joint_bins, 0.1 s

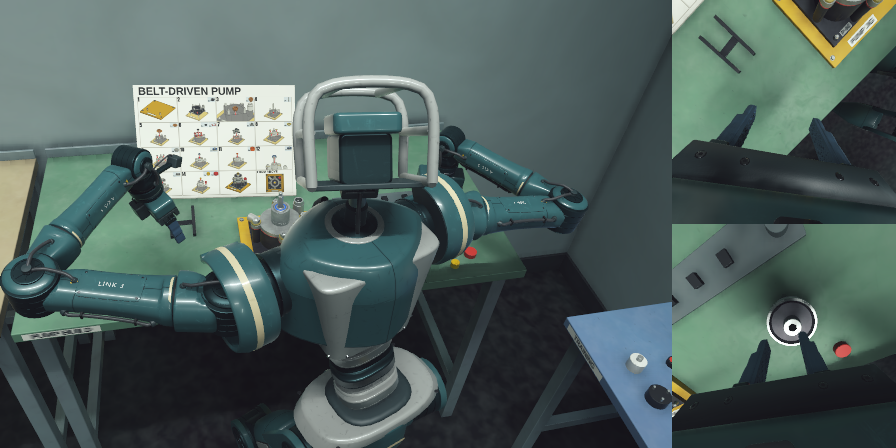R joints 114 111 -112 131 -96 96 57, 251 -434 82, 0 0 -100, -58 -82 0, 40. L joints 96 61 -86 114 -77 84 -26, 417 208 163, 5 -25 -97, -98 -18 0, 75. Torso joints 350. Base. Camera -550 465 1082, 59 -44 -68, -54 -84 7

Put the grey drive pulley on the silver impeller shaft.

126 129 126 126 126 125 128 94 128 128 128 128 128 128 128 174 128 128 128 128
